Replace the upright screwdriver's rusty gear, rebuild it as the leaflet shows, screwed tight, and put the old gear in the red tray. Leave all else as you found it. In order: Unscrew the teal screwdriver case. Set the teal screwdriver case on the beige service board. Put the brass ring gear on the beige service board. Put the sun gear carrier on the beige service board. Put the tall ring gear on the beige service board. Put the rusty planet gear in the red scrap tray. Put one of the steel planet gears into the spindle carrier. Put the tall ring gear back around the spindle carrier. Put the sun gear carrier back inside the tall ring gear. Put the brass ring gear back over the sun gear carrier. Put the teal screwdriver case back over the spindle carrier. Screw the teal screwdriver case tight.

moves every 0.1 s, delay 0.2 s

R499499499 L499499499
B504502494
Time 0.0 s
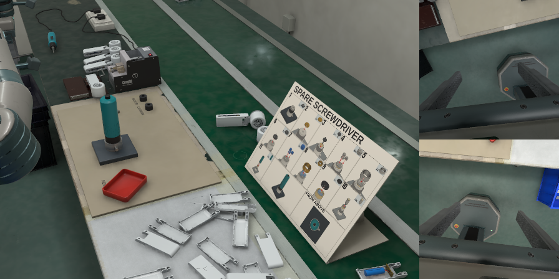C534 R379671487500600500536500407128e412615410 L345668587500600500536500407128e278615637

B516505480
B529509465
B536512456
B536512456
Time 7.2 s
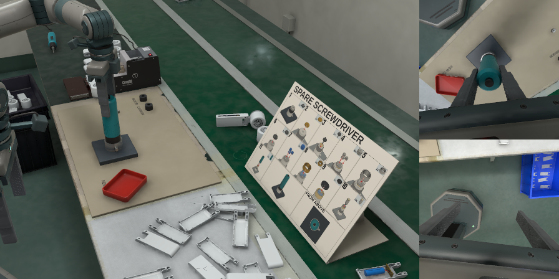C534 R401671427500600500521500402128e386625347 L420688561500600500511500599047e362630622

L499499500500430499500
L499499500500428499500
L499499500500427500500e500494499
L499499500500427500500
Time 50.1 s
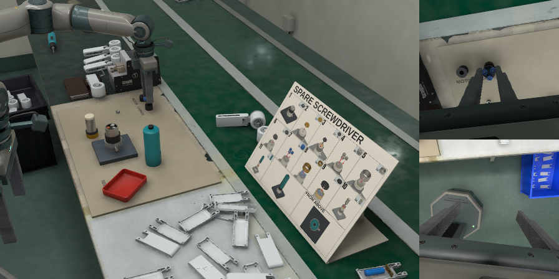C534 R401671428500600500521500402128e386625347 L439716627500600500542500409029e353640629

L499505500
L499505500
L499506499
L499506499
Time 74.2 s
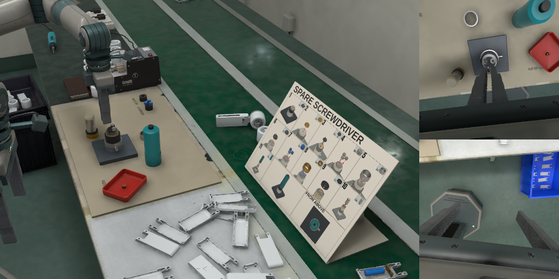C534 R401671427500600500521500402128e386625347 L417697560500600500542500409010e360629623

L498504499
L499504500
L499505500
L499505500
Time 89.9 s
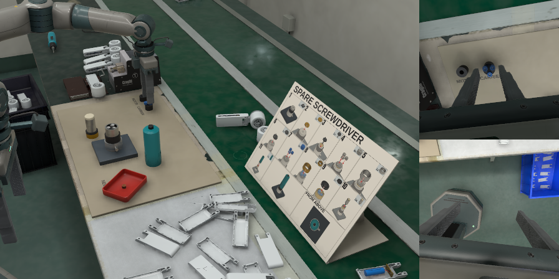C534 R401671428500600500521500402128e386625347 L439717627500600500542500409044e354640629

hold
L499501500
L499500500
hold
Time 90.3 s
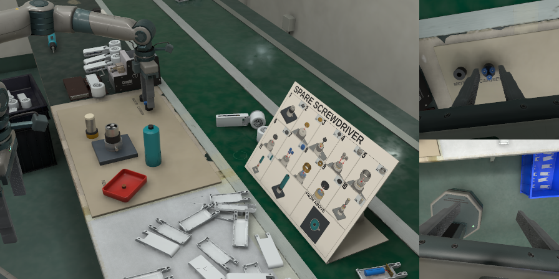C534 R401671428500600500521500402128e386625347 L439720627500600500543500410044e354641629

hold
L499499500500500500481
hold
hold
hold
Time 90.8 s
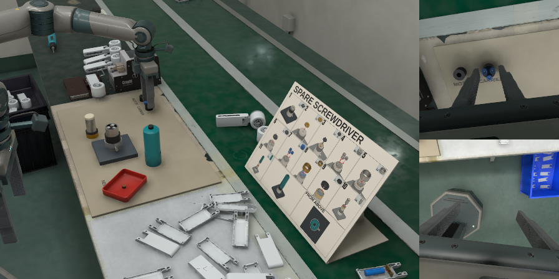C534 R401671428500600500521500402128e386625347 L439720627500600500543500410029e354641629

L499497500
L499490500
L499482500
L499475499
L499473499
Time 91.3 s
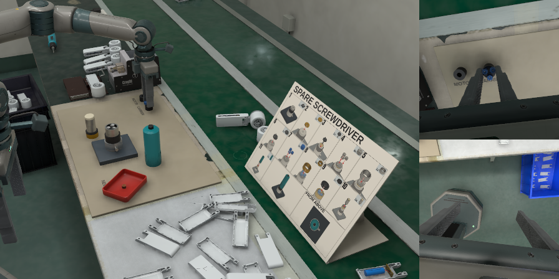C534 R401671428500600500521500402128e386625347 L439720627500600500543500410029e354641629

L499479499
L499487500
hold
L499497500
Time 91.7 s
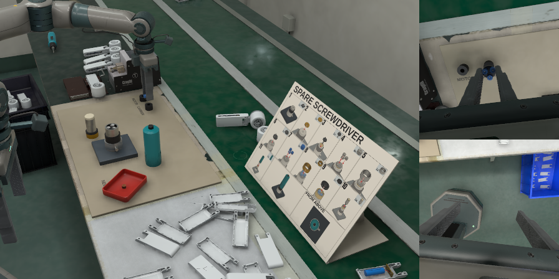C534 R401671428500600500521500402128e386625347 L439712627500600500543500410029e354638629

hold
hold
L497487491
L494475481
L489466465e495482503
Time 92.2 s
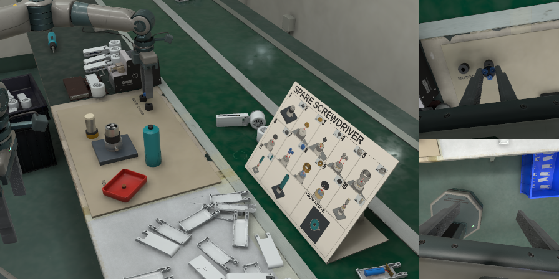C534 R401671428500600500521500402128e386625347 L439711627500600500543500410029e354637629

L483466451e495481503
L480470440
L478476433
L478480430499501501500
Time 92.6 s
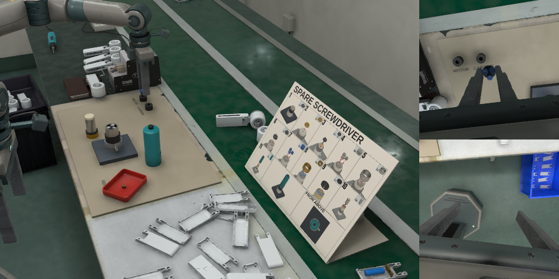C534 R401671428500600500521500402128e386625347 L436702616500600500543500410029e351631631

L477484429
L477487428e511492491
L477491427
L477495427
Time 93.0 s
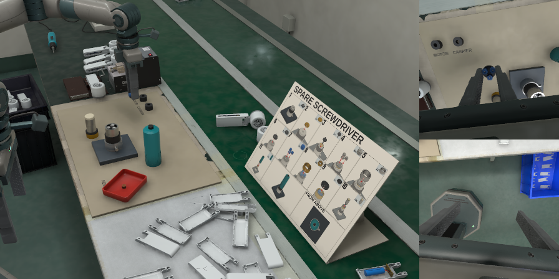C534 R401671428500600500521500402128e386625347 L431696597500600500542500409029e352629630

L477500428
L480506438
L484511451
L489511469
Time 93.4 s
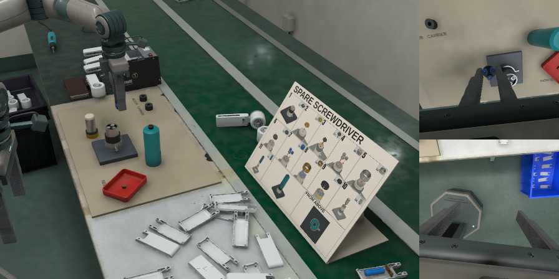C534 R401671427500600500521500402128e386624347 L424694574500600500542500409029e357628626

hold
hold
hold
hold
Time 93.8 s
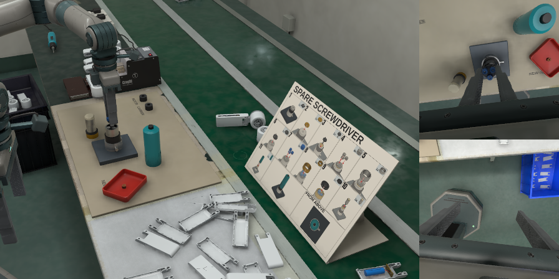C534 R401671427500600500521500402128e386624347 L421697561499600500542500409029e361629623

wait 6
L499499501
hold
hold
L498500500
L497501498
L497502497e501499499
L497503498
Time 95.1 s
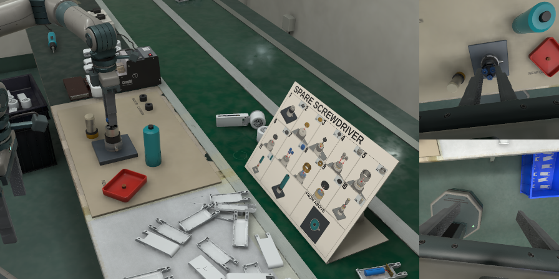C534 R401671427500600500521500402128e386624347 L420698561499600500542500409029e361629623

L498503499
L499504500
L499504500
L499505500
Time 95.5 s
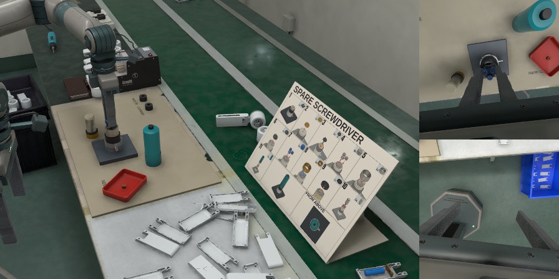C534 R401671427500600500521500402128e386624347 L420699561499600500542500409029e361629623

L499505500
L499506500
L499505500500500499500
hold
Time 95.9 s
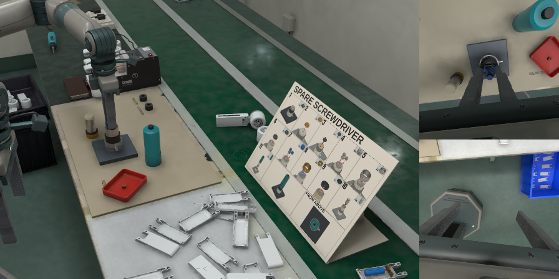C534 R401671427500600500521500402128e386624347 L420701561499600500542500409029e362630622

hold
L499500501
hold
hold
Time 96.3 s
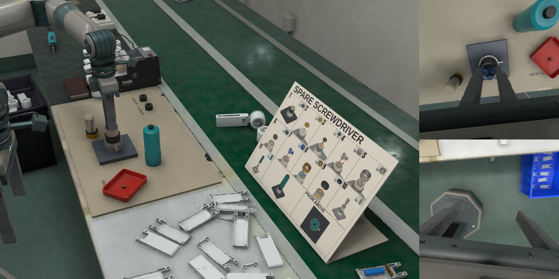C534 R401671427500600500521500402128e386624347 L420702561500600500542500409029e361631623

hold
hold
L499500501500500500525
hold
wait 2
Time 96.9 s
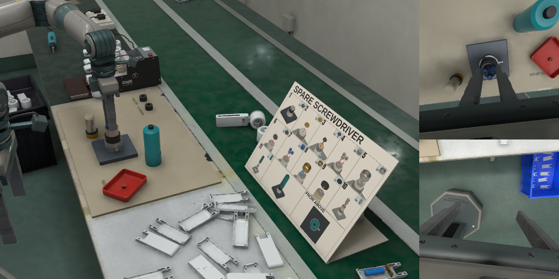C534 R401671427500600500521500402128e386624347 L420702561500600500542500409054e361631623

L499495500
L499487500
L494481504500499500500
L486478512500496500500
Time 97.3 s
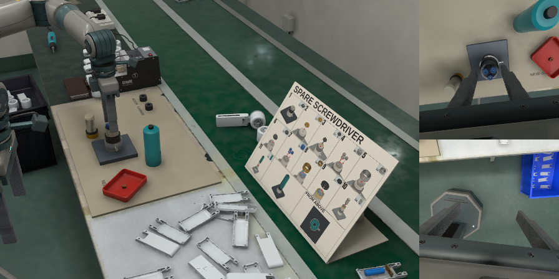C534 R401671427500600500521500402128e386624347 L420701561500600500542500409054e361630623

L475482524500491500500
L464489535500486500500
L457499542500482500500e454501535
L453509545500480500500e447504537
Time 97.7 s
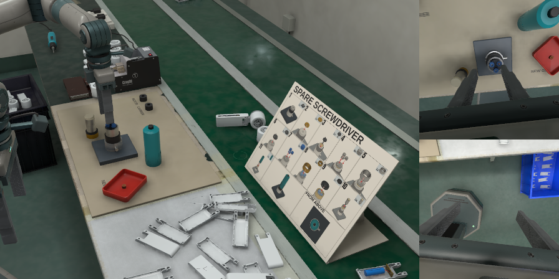C534 R401671427500600500521500402128e386624347 L414695566500600500549500413054e355628628

L457517541500482500500
L466522532500486501500
L477521521500490501500
L488514511
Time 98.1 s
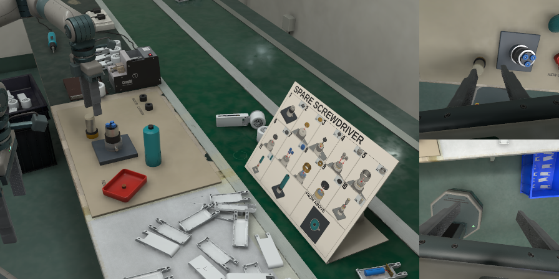C534 R401671428500600500521500402128e386625347 L400699579501600500565499424054e339630638

hold
hold
hold
hold
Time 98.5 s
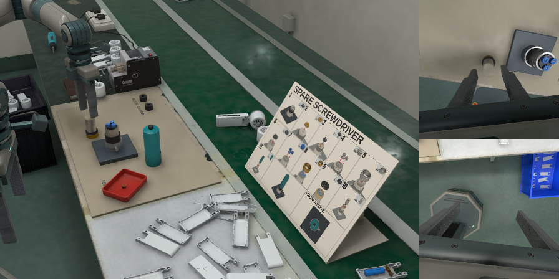C534 R401671428500600500521500402128e386625347 L398703582500600500569500427054e335632640

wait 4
L499514500
L499529501
L498543501
L499548501
L498545500
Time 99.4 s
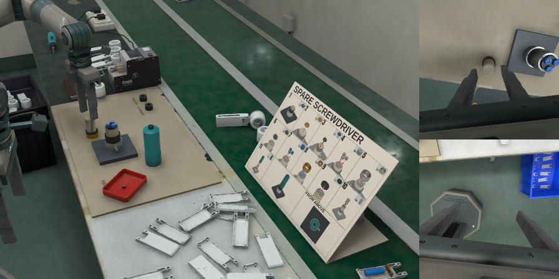C534 R401671427500600500521500402128e386625347 L398706582500600500569500427054e336634640

L499538500e503516498
L499525500
hold
hold
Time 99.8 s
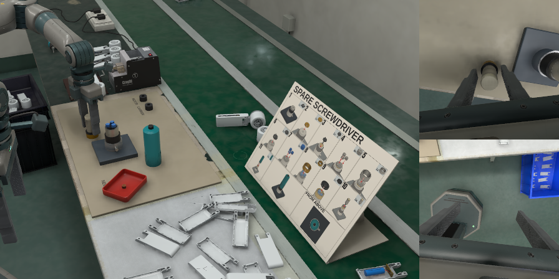C534 R401671428500600500521500402128e386625347 L397721582500600500569500427054e336640640

hold
hold
hold
L499499500500500500474
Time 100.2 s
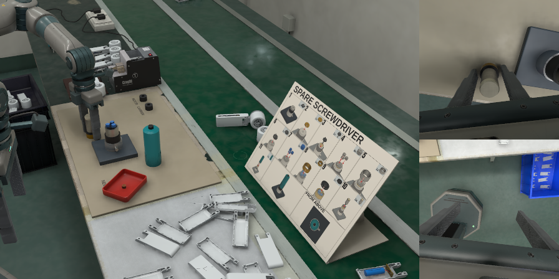C534 R401671428500600500521500402128e386625347 L397724582500600500569500427054e336641640

hold
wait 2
L499494500
L499486500
L499478500
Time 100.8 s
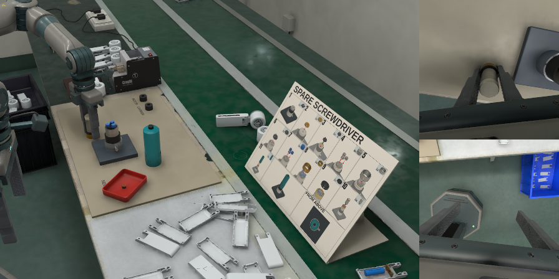C534 R401671428500600500521500402128e386625347 L397724582500600500569500427039e336641640

L499472499
L500475499
L499482499
L499491500
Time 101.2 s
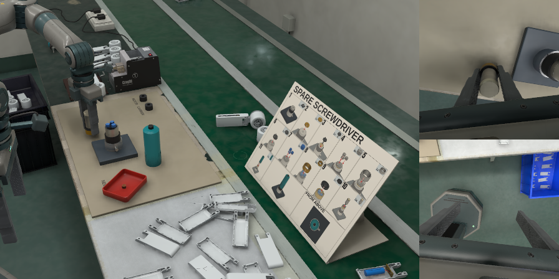C534 R401671428500600500521500402128e386625347 L397718582500600500569500427039e336638640

hold
hold
hold
L501486498
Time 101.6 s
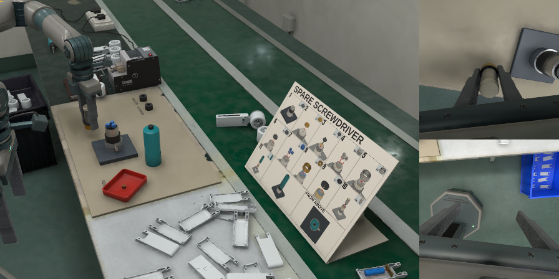C534 R401671428500600500521500402128e386625347 L397715582500600500569500427039e336638640

L505473495
Re501500501 L513459487e517480491
L521453479e526475485
L529453471e537475477
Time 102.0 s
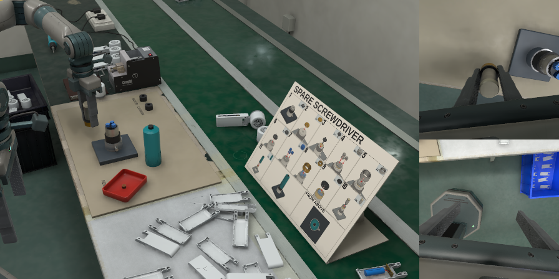C534 R401671428500600500521500402128e386625347 L398711582500600500569500427039e336636640

L535458466
L540467461
L542478459
L536493465
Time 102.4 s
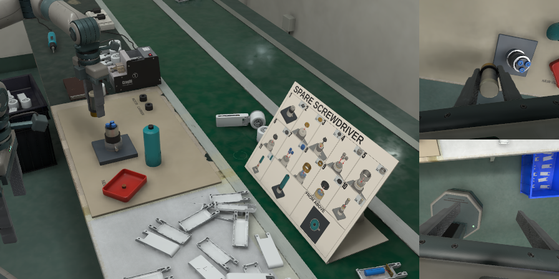C534 R401671428500600500521500402128e386625347 L408697573500600500569500427039e346629634

L527504473
L516507484
L507505493
hold
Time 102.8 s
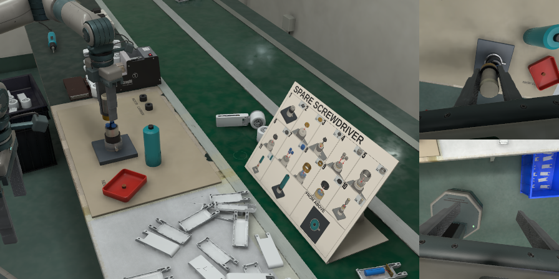C534 R401671427500600500521500402128e386625347 L419695563499600500569501427039e359627624

hold
hold
hold
hold
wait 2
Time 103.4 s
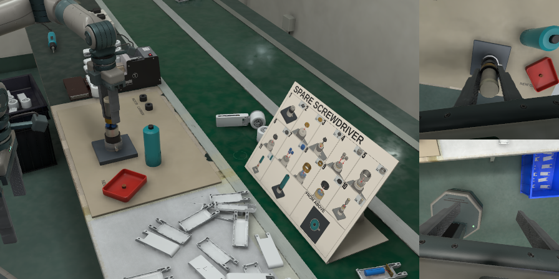C534 R401671427500600500521500402128e386625347 L421696562500600500569500427039e361628623

L498499499
L497500497
L497501496
L497502497
L498502499
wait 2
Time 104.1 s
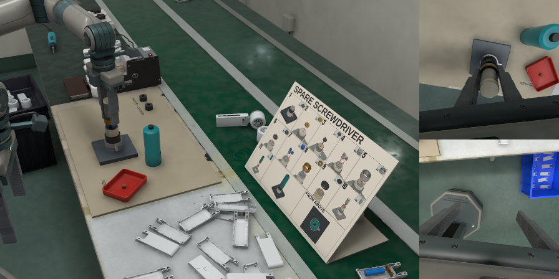C534 R401671427500600500521500402128e386625347 L420697561500600500569500427039e361628622

hold
L499499500
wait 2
L499500500
L499501500
L498503500
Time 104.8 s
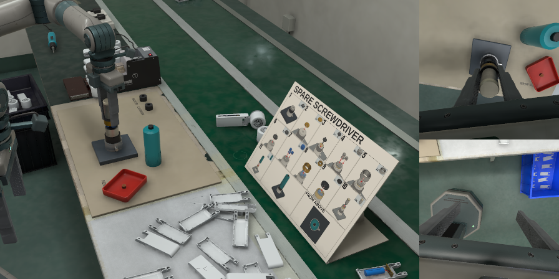C534 R401671427500600500521500402128e386625347 L420697561500600500569500427039e361629622

L498504500
L499504500
L499504500
L499504500
